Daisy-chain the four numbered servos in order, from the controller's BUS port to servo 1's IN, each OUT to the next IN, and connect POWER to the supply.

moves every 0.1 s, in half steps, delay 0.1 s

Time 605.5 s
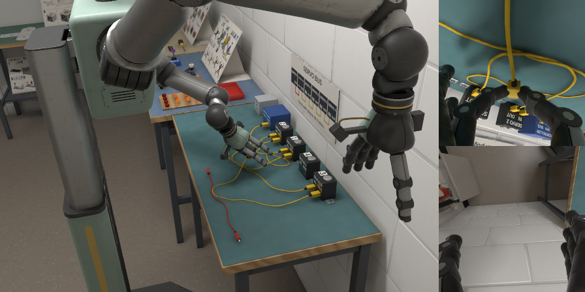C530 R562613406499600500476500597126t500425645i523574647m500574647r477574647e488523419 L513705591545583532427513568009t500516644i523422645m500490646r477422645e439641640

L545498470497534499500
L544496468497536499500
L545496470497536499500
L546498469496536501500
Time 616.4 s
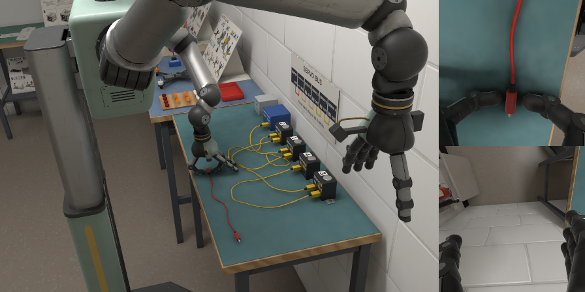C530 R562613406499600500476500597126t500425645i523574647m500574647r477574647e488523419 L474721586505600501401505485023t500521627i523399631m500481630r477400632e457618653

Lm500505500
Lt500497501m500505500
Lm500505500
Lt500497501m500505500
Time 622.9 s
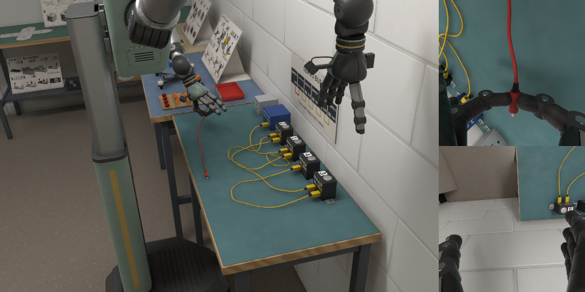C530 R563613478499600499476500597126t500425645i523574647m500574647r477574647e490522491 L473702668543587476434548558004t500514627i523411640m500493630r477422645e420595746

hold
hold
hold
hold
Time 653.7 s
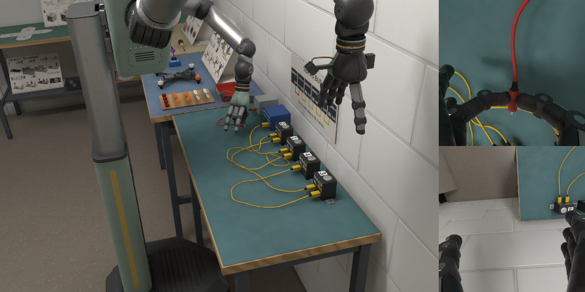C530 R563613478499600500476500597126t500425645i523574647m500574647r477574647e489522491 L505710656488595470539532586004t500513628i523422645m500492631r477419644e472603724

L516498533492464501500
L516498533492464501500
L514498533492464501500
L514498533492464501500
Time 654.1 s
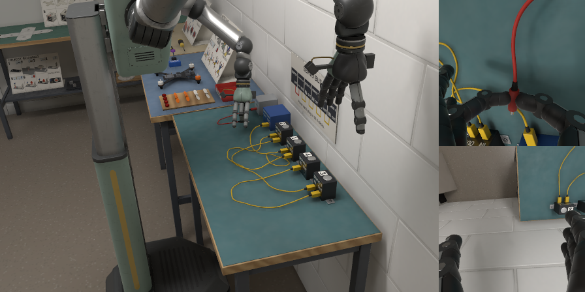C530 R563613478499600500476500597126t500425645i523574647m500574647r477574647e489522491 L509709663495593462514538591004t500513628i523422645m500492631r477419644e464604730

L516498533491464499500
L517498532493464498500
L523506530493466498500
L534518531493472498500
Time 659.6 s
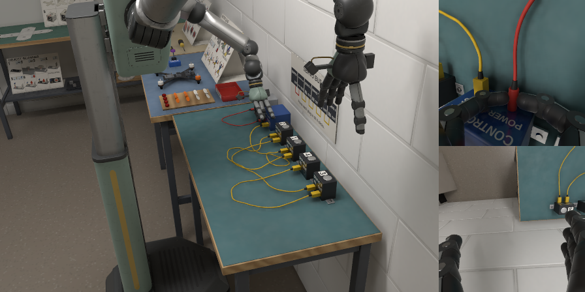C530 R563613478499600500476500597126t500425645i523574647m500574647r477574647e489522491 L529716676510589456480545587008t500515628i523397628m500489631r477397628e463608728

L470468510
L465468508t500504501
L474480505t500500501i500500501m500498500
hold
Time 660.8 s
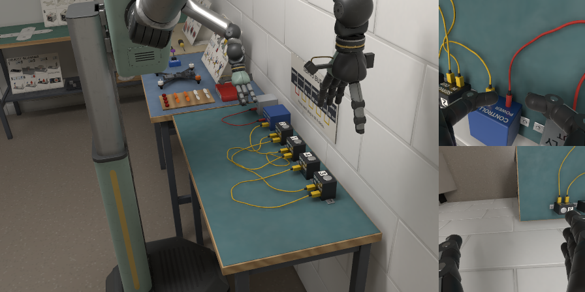C530 R563613478499600500476500597126t500425645i523574647m500574647r477574647e489522491 L509698682511589457480545587033t500526629i523398630m500475630r477397629e442596742

L439446519t500510507m500490507
L448456516
L467474509m500498502
L488490502
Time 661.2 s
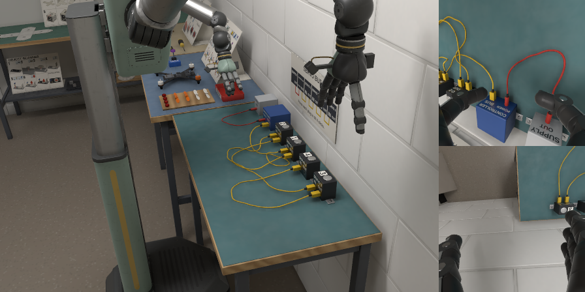C530 R563613478499600500476500597126t500425645i523574647m500574647r477574647e489522491 L496686686511589457480545587058t500538636i523398630m500462637r477397629e427588747

hold
hold
hold
hold
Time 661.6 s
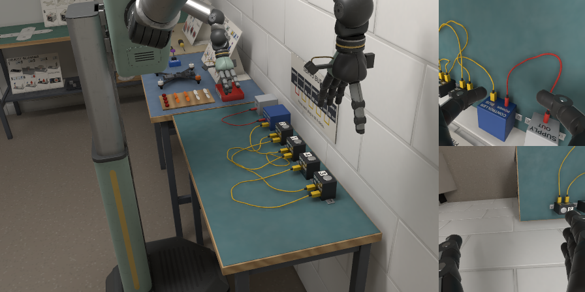C530 R563613478499600500476500597126t500425645i523574647m500574647r477574647e490522491 L495685687511589456480545587060t500539637i523398630m500462638r477397629e426588747

hold
hold
hold
hold
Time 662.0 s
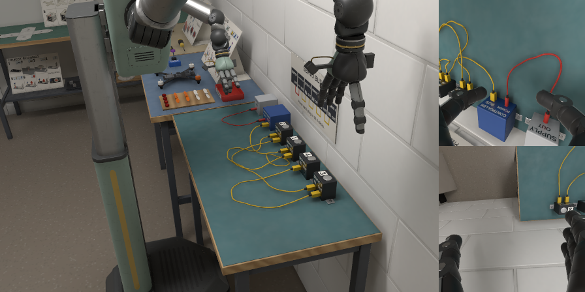C530 R563613478499600500476500597126t500425645i523574647m500574647r477574647e489522491 L494685687511589456480545587059t500539637i523398630m500462638r477397629e426588747

hold
hold
hold
hold
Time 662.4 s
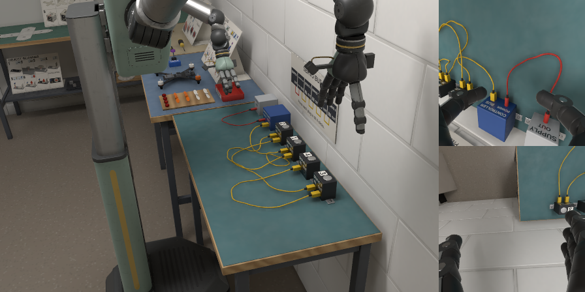C530 R563613478499600500476500597126t500425645i523574647m500574647r477574647e489522491 L495685687511589456480545587059t500539637i523398630m500462638r477397629e426588747

hold
hold
hold
hold
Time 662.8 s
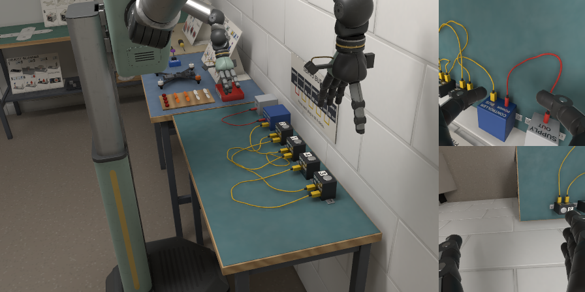C530 R563613478499600500476500597126t500425645i523574647m500574647r477574647e489522491 L495685687511589456480545587059t500539637i523398630m500462638r477397629e426588747

done
